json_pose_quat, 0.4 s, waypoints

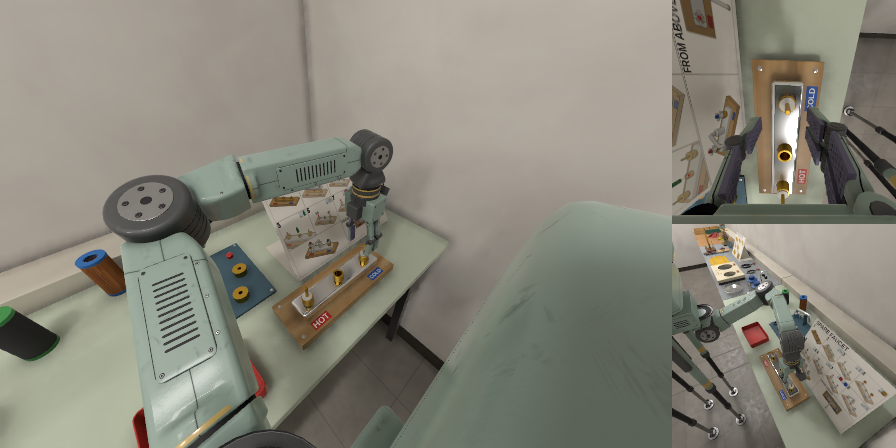R 496 -405 120, 0 0 -100, -100 -4 0, 56. Base. Camera 219 -58 534, 57 -53 -63, -68 -74 0
{"arm": {"position": [0.496, -0.405, 0.120], "rotation": [0.000, -0.721, 0.693, -0.002], "gripper": 0.056}, "base": [0.000, 0.000, 0.000]}

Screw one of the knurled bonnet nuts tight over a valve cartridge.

{"arm": {"position": [0.553, -0.275, 0.140], "rotation": [-0.001, -0.863, 0.505, 0.000]}}
